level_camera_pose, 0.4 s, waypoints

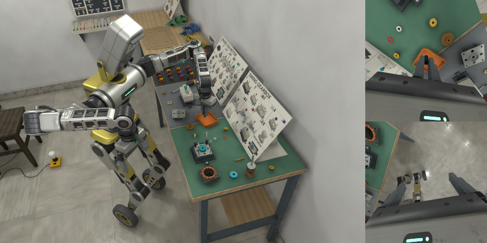R -217 762 644, 0 100 0, -50 0 -87, 110. L 75 941 1103, 0 100 1, -76 -1 64, 11. Base. Camera 1055, -3 67 74, 100 5 0
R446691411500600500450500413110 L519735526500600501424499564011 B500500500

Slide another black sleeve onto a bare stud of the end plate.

L522723487500600500424500565000
